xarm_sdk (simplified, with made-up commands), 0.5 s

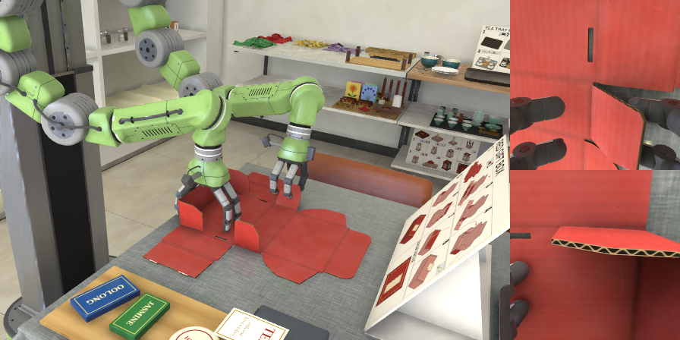R 462 -46 16, 0 0 -100, -100 -4 0, 105, tips 18 -61 146, 18 60 147, -18 59 147, -18 -67 146. L 584 129 29, 1 -26 -97, -3 97 -26, 44, tips 19 30 131, 18 -30 130, -18 -30 130, -18 30 131. Base. Camera 948 -790 551, -40 81 -42, 88 47 6
right.set_servo_cartesian([462.4, -46.0, 15.7, -180.0, -0.2, -87.5])
right.set_gripper_position(709)
right.move_thumb(18.3, -61.4, 146.4)
right.move_index(18.4, 59.8, 146.9)
right.move_middle(-18.4, 58.5, 147.2)
right.move_ring(-18.4, -67.3, 146.3)
left.set_servo_cartesian([584.0, 128.6, 29.0, -165.0, 0.0, -178.3])
left.set_gripper_position(294)
left.move_thumb(18.6, 30.0, 131.0)
left.move_index(18.4, -29.6, 130.5)
left.move_middle(-18.4, -29.6, 130.4)
left.move_ring(-18.4, 30.0, 130.9)
base.move(0.0, 0.0, 0.0)

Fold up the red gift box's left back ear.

right.set_servo_cartesian([459.0, -47.1, 4.6, -182.9, 0.1, -87.4])
right.set_gripper_position(696)
right.move_thumb(18.3, -59.9, 147.3)
right.move_index(18.4, 59.9, 147.0)
right.move_middle(-18.4, 58.8, 147.2)
right.move_ring(-18.4, -65.8, 146.9)
left.set_servo_cartesian([586.5, 71.1, 42.7, -167.8, -0.3, -178.2])
left.set_gripper_position(297)
left.move_thumb(18.6, 30.2, 130.1)
left.move_index(18.4, -30.4, 130.6)
left.move_middle(-18.4, -30.4, 130.5)
left.move_ring(-18.4, 29.9, 130.9)
base.move(-0.1, 0.0, 0.0)
